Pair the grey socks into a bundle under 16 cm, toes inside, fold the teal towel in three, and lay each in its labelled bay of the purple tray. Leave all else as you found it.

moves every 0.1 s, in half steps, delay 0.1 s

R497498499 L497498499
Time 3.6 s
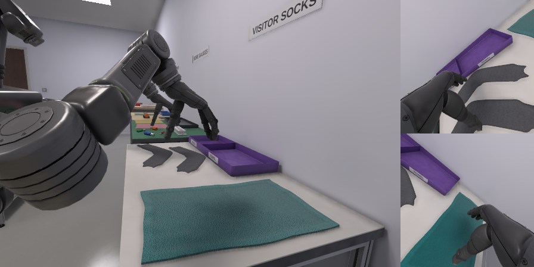C510 R492528381500600500595500532096t515488623i521606624m504606625r487607622l472604602e456521306 L459534479500600500405500468096t515512623i521394624m504394625r487393622l472396602e378524510

B504501499
B515504497
B528508494
B541512492
B548514490
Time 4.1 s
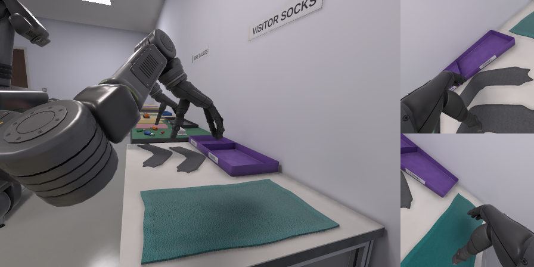C510 R503528385500600500595500530096t515488623i521606624m504606625r487607622l472604602e463521311 L471534484500600500405500470096t515512623i521394624m504394625r487393622l472396602e389524515

B550514490
B545513491
B537510493
B524507495
B511503498
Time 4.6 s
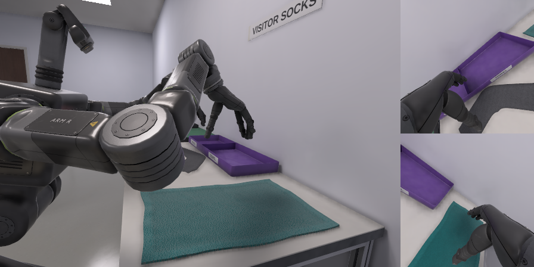C510 R520528393500600500596501528096t515488623i521606624m504606625r487607622l472604602e480521320 L491535493500600500404499472096t515512623i521394624m504394625r487393622l472396602e411524527

hold
hold
hold
hold
hold
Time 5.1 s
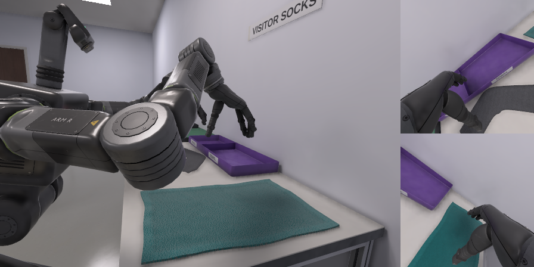C510 R520528392500600500596500528096t515488623i521606624m504606625r487607622l472604602e480521320 L491534492500600500404500472096t515512623i521394624m504394625r487393622l472396602e412524527

hold
hold
hold
hold
hold
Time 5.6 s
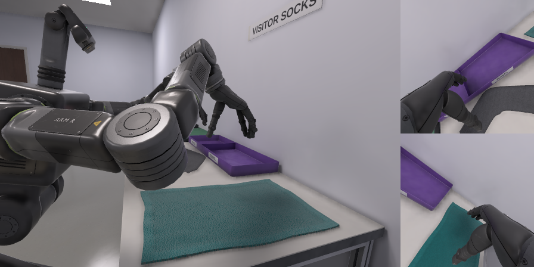C510 R520528393500600500596500528096t515488623i521606624m504606625r487607622l472604602e480521320 L491534492500600500404500472096t515512623i521394624m504394625r487393622l472396602e412524527

Re498490496
Re494472485
Re490456481
Re488458477
Re488458481
Re487456484
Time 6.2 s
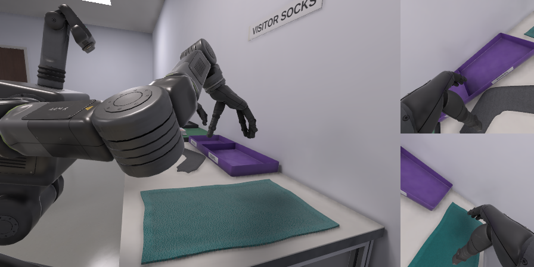C510 R520528393500600500596500528096t515488623i521606624m504606625r487607622l472604602e478512315 L491535492500600500404500472096t515512623i521394624m504394625r487393622l472396602e412524527

Re488462488
hold
hold
hold
R488504514500488500500t500502501i500498501m500498500r500498500l500499501 L492502508500512500500t500498501i500502501m500502500r500502500l500501501
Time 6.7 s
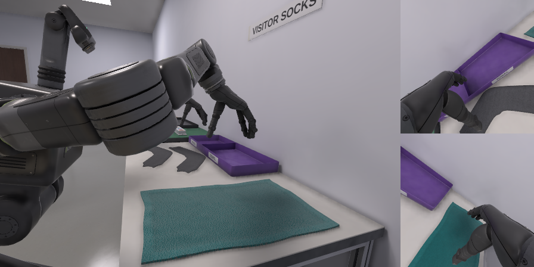C510 R520528393500600500596500528096t515488623i521606624m504606625r487607622l472604602e476507314 L491535492500600500404500472096t515512623i521394624m504394625r487393622l472396602e412524527

R478512529502476499500t500507501i500493501m500492500r500492500l500495503 L483510516499526498500t500493501i500507501m500508500r500508500l500505503
R470518543502470499500t500511501i500489501m500488500r500488500l500492504 L478516525499532498500t500489501i500511501m500512500r500512500l500508504
R467522551501470497500t500513500i500487500m500488500r500488500l501492504 L475518528499532498500t500487500i500513500m500512500r500512500l500508504
R465526556501470497500t500512500i500489500m500488500r500488500l501492504 L474520531499532498500t500488500i500511500m500512500r500512500l501508504
R462528559500470500500t500512500i500489500m500488500r500488500l500492503 L471522534499532498500t500488500i500511500m500512500r500512500l501508503
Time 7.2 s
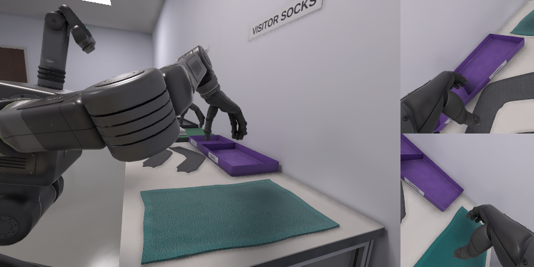C510 R513533404501600501586499550072t515504624i521589625m504591625r488591622l473594607e478510317 L486539498501600499400501498072t515496624i521411625m504409625r488409622l472406607e401528532

R461528562500470500500t500514500i500488500m500488500r500488500l500490502 L469522535500532500500t500486500i500512500m500512500r500512500l500510502
R459528563502470499500t500513500i500489500m500488500r500488500l500488501 L471522534500532500500t500487500i500511500m500512500r500512500l500512501
R458528561502470499500t500511500i500488500m500488500r500488500l500488500e511510532 L470524532499532498500t500489500i500512500m500512500r500512500l500512500
R460528560502472499500t500502500i500498500m500499500r500494500l500492500 L470524532499532498500t500498500i500502500m500501500r500506500l500508500
R458528561502472499500t501516497i500490498m500496499r500496500l500494500 L472526531499532498500t501484497i500510498m500504499r500504500l500506500
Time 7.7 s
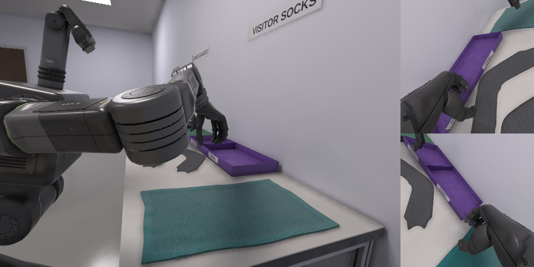C510 R503541420501600501570498572038t515520624i521573626m504574625r488573622l472577609e481513325 L479545507502600499404502527038t515480624i521427626m504426625r488427622l473423609e387530535

R458532561502470499500t500501500i500497500m500497500l500498500 L474530531500532500500t500499500i500503500m500503500l500502500
R462530559502470499500t500501500i500498500m500498500l500498500 L474530531500532500500t500499500i500502500m500502500l500502500
R463532557502470499500t501514496i500491498m500494499 L475530528499532498500t501486496i500508498m500506499
R463534557502470499500t500499500i500501500m500499500 L476534525501532497500t500501500i500499500m500501500
R464540554502470499500 L479538522502532499500t499505501
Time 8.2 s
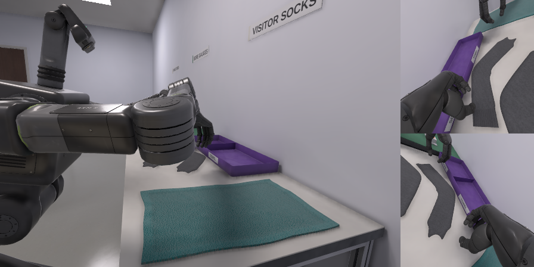C510 R493550437501600502548498588019t516533622i521565624m504569625r488571622l472573609e484518336 L472554516503600498416503554019t516467622i521435624m504431625r488429622l473427610e380532536

R469546546502472499500 L483540516500532500500
R474552537502472499500 L488540512500532500500
R482548523502474499500 L492534506500528500500
R490544513502480499500 L494530502500522500500
R495538504502488499500 L497524499499514498500
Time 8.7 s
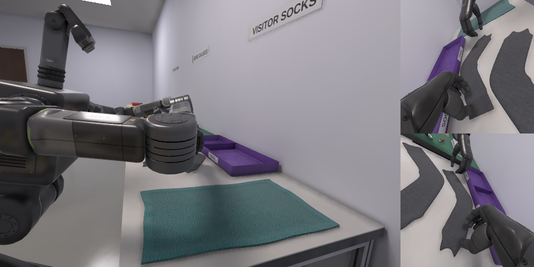C510 R487562445501600503527497596032t515524624i521570625m504571625r488571622l472573609e485526342 L470564519502600497431503572032t515477624i521430625m504430625r488429622l473427610e380535536

R497530499 L499518498
R498514496 L499508498
R498504496
hold
hold
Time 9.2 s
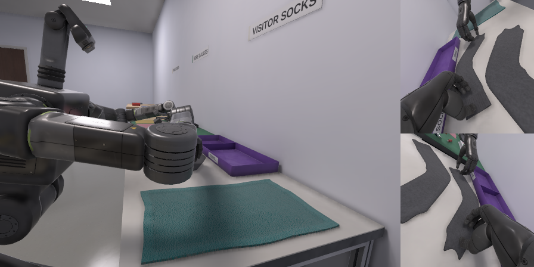C510 R487567446501600504524496597032t515524624i521570625m504571625r488571622l472573609e484529342 L470567519503600497434504575032t515477624i521430625m504430625r488429622l473427610e380536535

hold
hold
R498496496 L498494496
R498494496
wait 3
R499506498 L497504499503500501500
R499522498499500503500 L496520500
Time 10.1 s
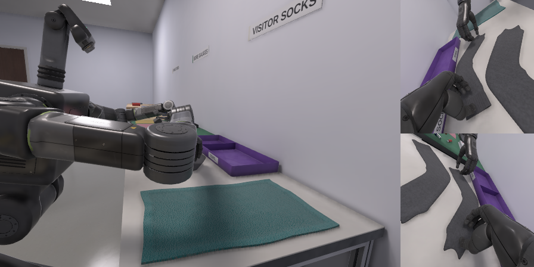C510 R487567446501600504524496597032t515524624i521570625m504571625r488571622l472573609e484529342 L470567519502600497434504575032t515477624i521430625m504430625r488429622l473427610e380536535

R498528496 L496526500
R497518499 L497516499
R499508498 L499506498
R499504498 L499504498
R498504496 L499504498
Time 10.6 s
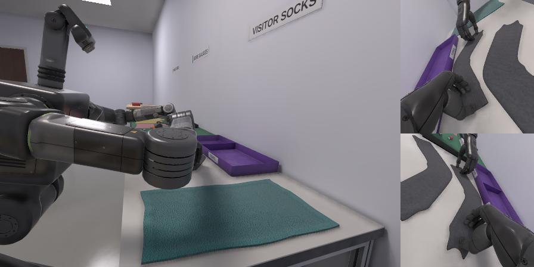C510 R487572446500600503524497597032t515524624i521570625m504571625r488571622l472573609e484531342 L469572519502600498434503575032t515477624i521430625m504430625r488429622l473427610e379537535

R499506498t500499501 L499506498
R500506500t500503501i500496500m500495500r500495500l500496500 L501506497t500496500i500504500m500505500r500505500l500504500
R501506502 L502504495
R502508504t500505500i500496500m500495500r500495500l500495500 L505504491i500504500m500505500r500505500l500505500
R500506506t500506500i500496500m500495500r500495500l500495500 L505506491t501497500i500504500m500505500r500505500l500505500
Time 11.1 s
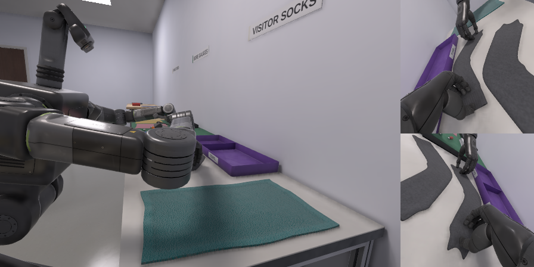C510 R487572446500600503524497597027t515525625i521567625m504566625r488567622l472570610e484531343 L469572519502600498434503575026t514474624i521433625m504434625r488433622l472430610e380537535

R500506506i500496500m500495500r500495500l500494500 L505504491t501497500i500504500m500505500r500505500l500506500
R500504506t500505500i500496500m500495500r500494500l500494500 L505504491t501497500i500504500m500505500r500505500l500506500
R502504506t500505500i500496500m500495500r500494500l500494500 L505504491t500496500i500504500m500505500r500505500l500506500
R502504506t500505500i500496500m500495500r500494500l500494500 L505504491i500504500m500505500r500505500l500506500
R502504506t500505500i500496500m500495500r500494500l501494500 L504504490t500496500i500504500m500505500r500505500l500506500
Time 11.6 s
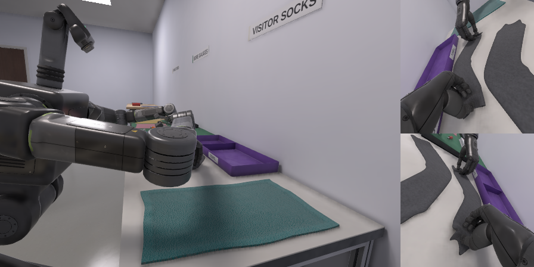C510 R488572448500600503524497597012t515532625i521560625m504559625r488558622l472560610e484531345 L471572517502600498434503575015t515471624i521440625m504441625r488441622l472440610e381538535

R500504506t500505500i500496500m500495500r500494500l501494500 L504504490t501496500i500504500m500505500r500505500l500506500
R500504504t500505500i500496500m500495500r500494500l500494500 Lt501496500i500504500m500505500r500505500l500506500
Rt501506500i500496500m500495500r500494500l500494500 L500502496t501496500i500504500m500505500r500506500l500506500
Rt501506500i500496500m500495500l500495499 Lt501496500i500504500m500505500r500506500l501505499
Rt501507500i500495500m500494500 Lt501495500i500504500m500505500
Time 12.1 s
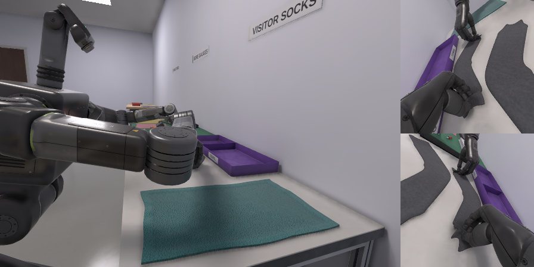C510 R488572449500600503524497597000t515538625i521554625m504552626r487549622l472551610e484531346 L472572516502600498434503575004t515466624i521446625m504449626r488449622l472449610e382538535

Rt500503499i500494499m500495499 Lt500495500i500505500
Ri500493499m500498499 Lt500494500i500505499
Rt501510497i500496499m500496498 Lt500496499i500502499r500501500
Rt502518495i499494497m501495497 Lt501489497i499505498m500504498
Rt502524492i499491496m501493497 Lt502482494i499509497m500506497
